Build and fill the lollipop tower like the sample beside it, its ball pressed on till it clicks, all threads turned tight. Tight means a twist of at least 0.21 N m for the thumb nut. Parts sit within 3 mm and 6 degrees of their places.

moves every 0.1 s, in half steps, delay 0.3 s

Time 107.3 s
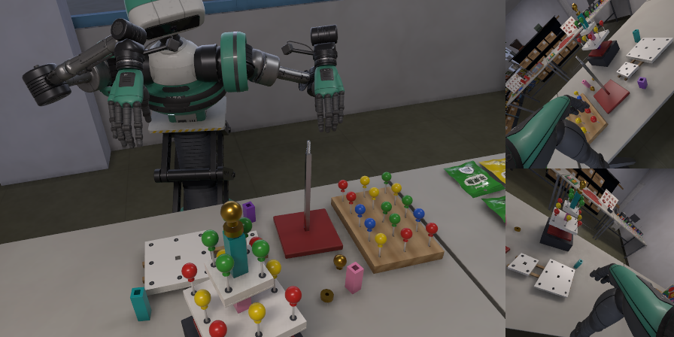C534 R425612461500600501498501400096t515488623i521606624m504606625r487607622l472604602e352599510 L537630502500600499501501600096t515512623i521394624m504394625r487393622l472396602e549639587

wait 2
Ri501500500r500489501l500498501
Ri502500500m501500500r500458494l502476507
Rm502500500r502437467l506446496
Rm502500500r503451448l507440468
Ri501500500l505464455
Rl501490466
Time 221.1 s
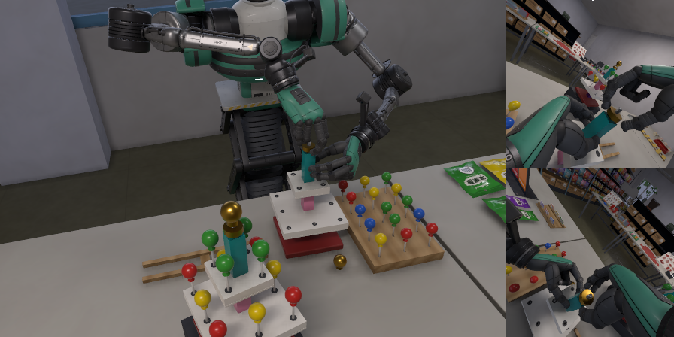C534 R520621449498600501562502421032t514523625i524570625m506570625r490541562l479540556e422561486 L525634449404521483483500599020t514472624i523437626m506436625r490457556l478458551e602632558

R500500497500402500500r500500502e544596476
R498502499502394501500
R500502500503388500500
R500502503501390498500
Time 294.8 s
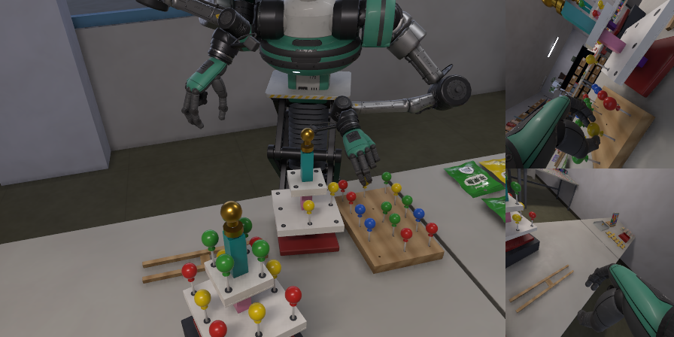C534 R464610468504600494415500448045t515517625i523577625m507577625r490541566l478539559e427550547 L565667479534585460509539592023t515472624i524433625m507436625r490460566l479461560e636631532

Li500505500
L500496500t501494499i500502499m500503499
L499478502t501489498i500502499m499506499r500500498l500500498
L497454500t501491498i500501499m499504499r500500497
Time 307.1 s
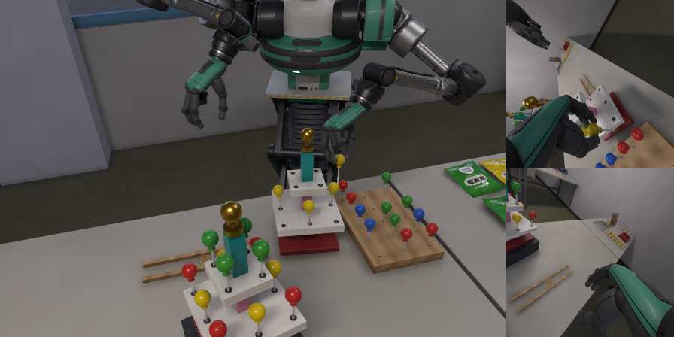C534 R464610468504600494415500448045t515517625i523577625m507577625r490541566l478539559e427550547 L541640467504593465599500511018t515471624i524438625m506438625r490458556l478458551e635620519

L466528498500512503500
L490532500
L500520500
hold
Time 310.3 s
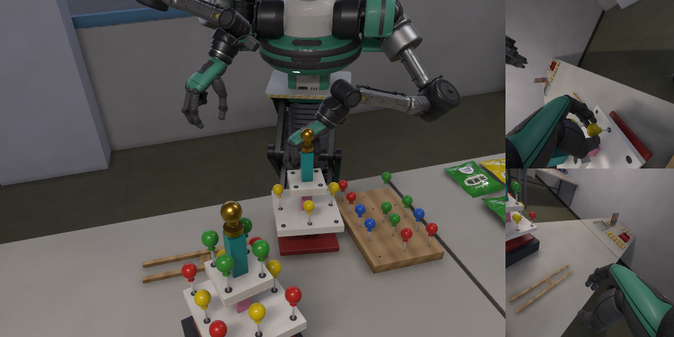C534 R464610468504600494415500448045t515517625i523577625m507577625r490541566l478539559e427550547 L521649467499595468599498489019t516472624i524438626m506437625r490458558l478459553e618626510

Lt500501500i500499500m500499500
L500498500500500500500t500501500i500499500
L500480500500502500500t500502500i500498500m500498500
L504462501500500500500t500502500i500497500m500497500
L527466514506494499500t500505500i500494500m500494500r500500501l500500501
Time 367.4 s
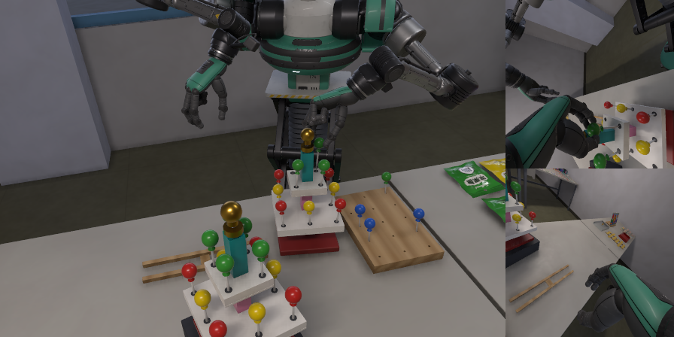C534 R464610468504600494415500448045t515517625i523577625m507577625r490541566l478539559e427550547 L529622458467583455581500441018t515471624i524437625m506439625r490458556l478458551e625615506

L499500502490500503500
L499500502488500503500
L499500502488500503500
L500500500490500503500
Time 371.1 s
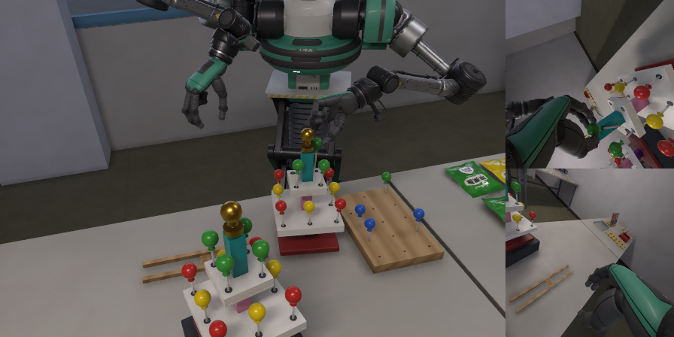C534 R464610468504600494415500448045t515517625i523577625m507577625r490541566l478539559e427550547 L529622458456535417584482448018t514471624i524437625m506439625r490457556l478458551e639620523

L500502500489502507500
L500500500491502505500
L500502500491500505500
L499502502489500507500
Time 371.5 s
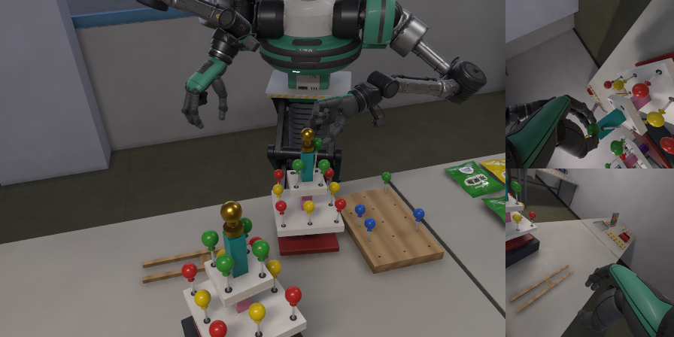C534 R464610468504600494415500448045t515517625i523577625m507577625r490541566l478539559e427550547 L529623458455526415585482450018t514471624i524437625m506439626r490457556l478458551e641621526

L499502502489500507500
L499500502491500505500
L499500502491500505500
L499502502489500504500
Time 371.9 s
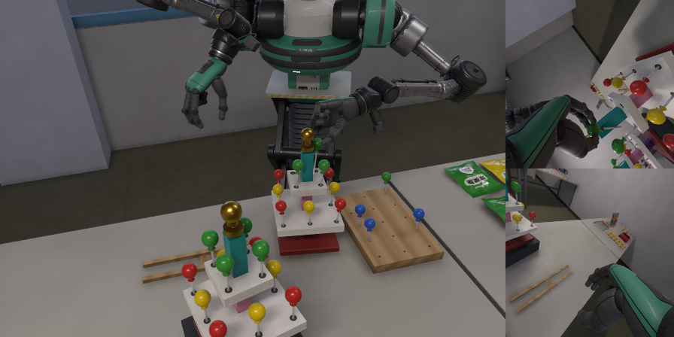C534 R464610468504600494415500448045t515517625i523577625m507577625r490541566l478539559e427550547 L529623458454517413585481451018t514471624i524437625m506439626r490457556l478458551e642621528

L499502502491500505500t503486496
L500500500491500505500
hold
hold
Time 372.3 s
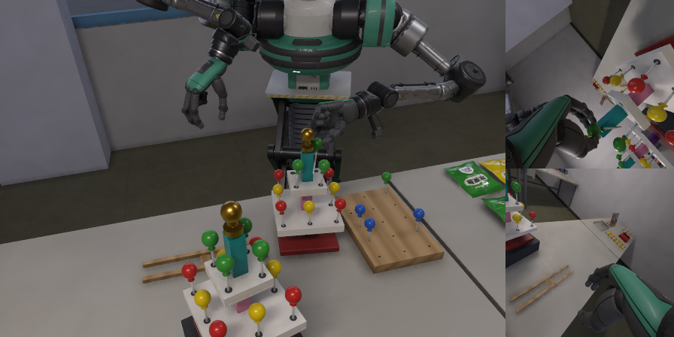C534 R464610468504600494415500448045t515517625i523577625m507577625r490541566l478539559e427550547 L529623458454509412586481453018t514471624i524437625m506439626r490457556l478458551e643622530

L499500502
hold
hold
L499500502497500498500
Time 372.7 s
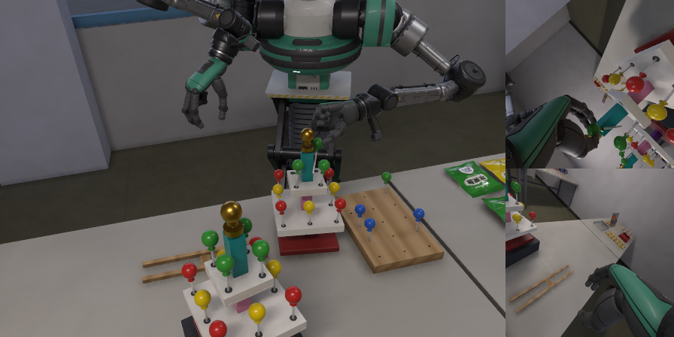C534 R464610468504600494415500448045t515517625i523577625m507577625r490541566l478539559e427550547 L529623458454506412586481454018t514471624i524437625m506439626r490457556l478458551e643622531

L499500502491500495500
L497500500489500494500
L497500500491502493500
L499500502491502493500
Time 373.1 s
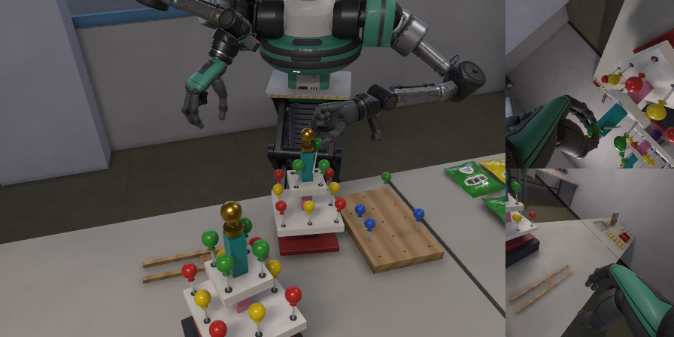C534 R464610468504600494415500448045t515517625i523577625m507577625r490541566l478539559e427550547 L529623459454505411586479454018t514471624i524437625m506439626r490457556l478458551e643622532

L500500500492500494500
L500500500492500494500
L499500502491500495500
hold
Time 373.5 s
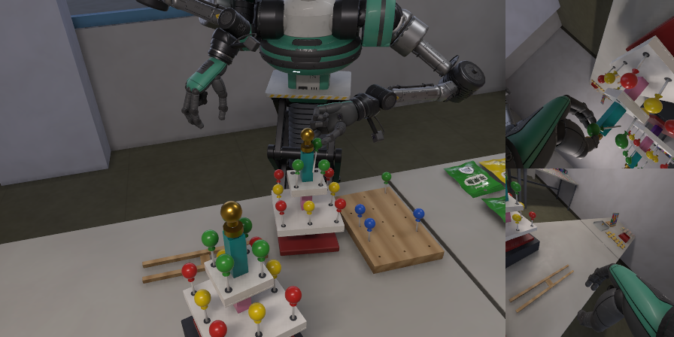C534 R464610468504600494415500448045t515517625i523577625m507577625r490541566l478539559e427550547 L529623459454501411585471456018t514471624i524437625m506439626r490457556l478458551e643622532

L500500500498500499500
Lt503486496
hold
Lt503488497i499506498m500506498
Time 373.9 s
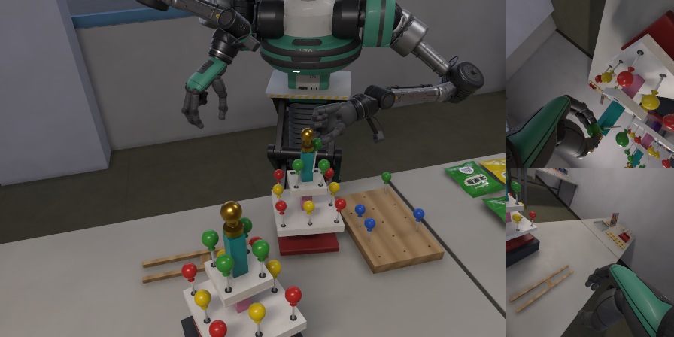C534 R464610468504600494415500448045t515517625i523577625m507577625r490541566l478539559e427550547 L529623459454498411584466457018t515471624i524437625m506439625r490457556l478458551e643623532

L500498500498500496500t502490498i499505499m500505499
L498498499497500490500
L498498499499500489500m500505498
L500500500497500490500i499506498
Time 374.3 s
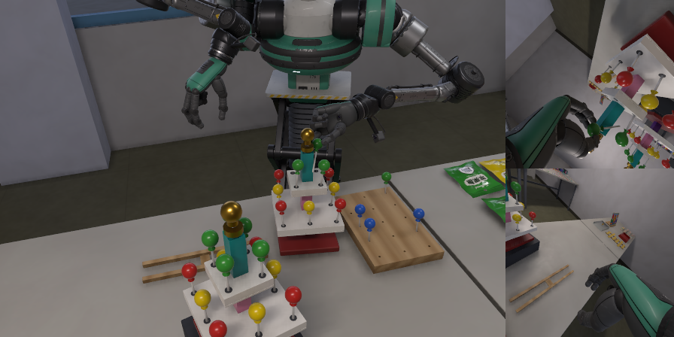C534 R464610468504600494415500448045t515517625i523577625m507577625r490541566l478539559e427550547 L529623459454498411584465457018t516471624i524437625m506439626r490457556l478458551e643623532

L500500500497500490500
L500498500499500489500
L499498502499500489500
L499500502496500489500
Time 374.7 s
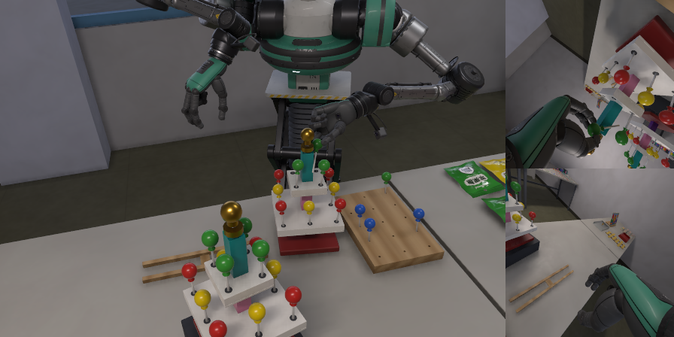C534 R464610468504600494415500448045t515517625i523577625m507577625r490541566l478539559e427550547 L529623458454500411581459458018t516472624i524437625m506439626r490457556l478458551e642623530

L500498500496500489500t499489497m500504498
L500498500497500490500
hold
hold
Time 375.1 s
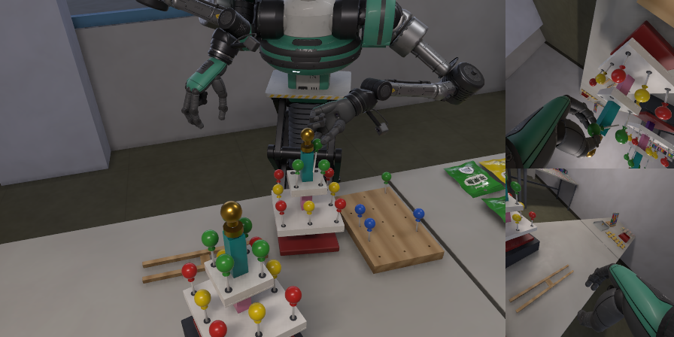C534 R464610468504600494415500448045t515517625i523577625m507577625r490541566l478539559e427550547 L529623458454502411577452459018t516472625i524437625m506440626r490457556l478458551e641622529

L500500500497500500500
L500500500493500502500
L500500500492500504500
L500500500493500505500
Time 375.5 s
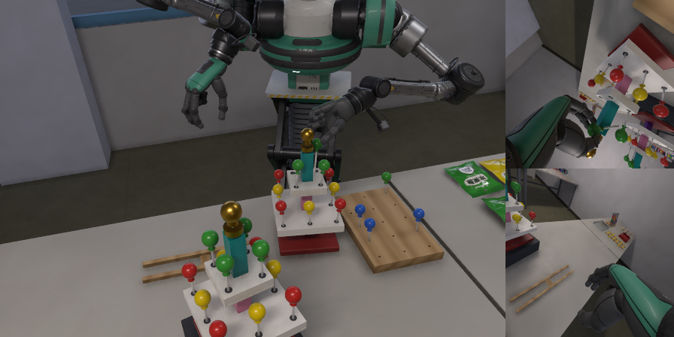C534 R464610468504600494415500448045t515517625i523577625m507577625r490541566l478539559e427550547 L528623458454503411575448460018t515471624i524437625m506439626r490457556l478458551e641622528

L502502501493500502500
L502502501492500504500
L500502500492500504500
L500500500493500502500
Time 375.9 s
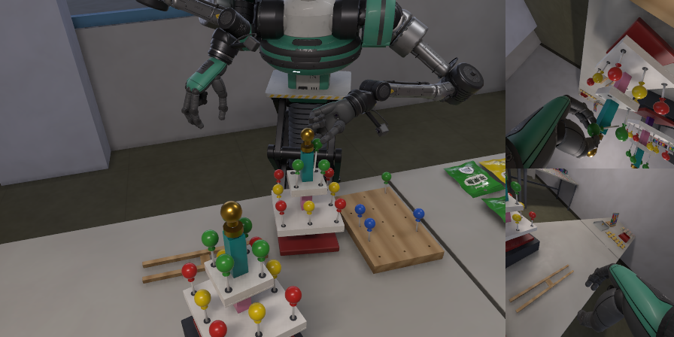C534 R464610468504600494415500448045t515517625i523577625m507577625r490541566l478539559e427550547 L528623458454497411577448462018t515471624i524437625m506439626r490457556l478458551e641623529

L499500502492500504500
L500502503492500504500
L502502501492500504500
L500500500493500502500
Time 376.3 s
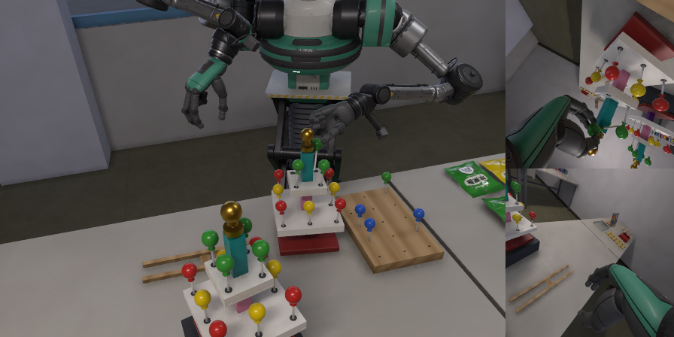C534 R464610468504600494415500448045t515517625i523577625m507577625r490541566l478539559e427550547 L529623458454490412578447466018t515471624i524437625m506439626r490457556l478458551e642624531

L500500500493500502500
L500500500493500502500
hold
hold
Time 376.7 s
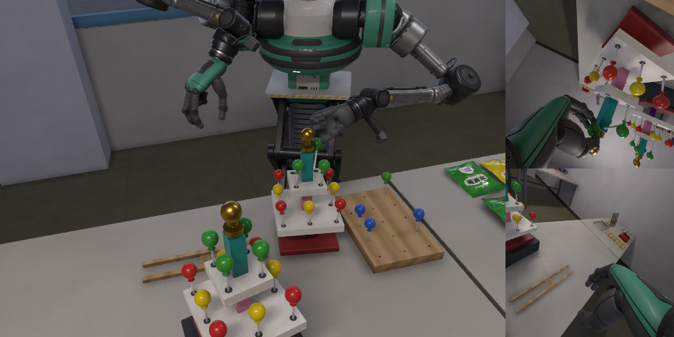C534 R464610468504600494415500448045t515517625i523577625m507577625r490541566l478539559e427550547 L529623458455484412579447469018t515471624i524437625m506439626r490457556l478458551e642625533

hold
L500500500498500503500
L500502500495500506500
L500502500495500506500
L500502500495500506500
